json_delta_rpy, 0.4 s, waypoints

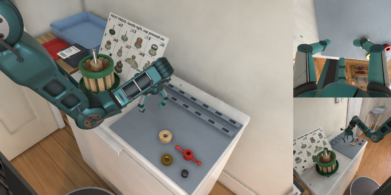R 472 35 127, -1 1 -100, -19 -98 -1, 68, tips 0 -42 152, 36 21 152, -36 21 152. Base. Camera 88 -459 789, 42 57 -71, 81 -59 1

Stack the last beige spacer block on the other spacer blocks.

{"arm": {"position": {"x": 0.7, "y": -111.0, "z": -70.7}, "rotation": {"roll": -0.3, "pitch": -0.4, "yaw": -0.5}, "thumb": {"thumb_x": 0.0, "thumb_y": -0.2, "thumb_z": 0.0}, "index": {"index_x": 0.4, "index_y": -0.1, "index_z": 0.0}, "middle": {"middle_x": -0.1, "middle_y": 0.3, "middle_z": 0.0}}}
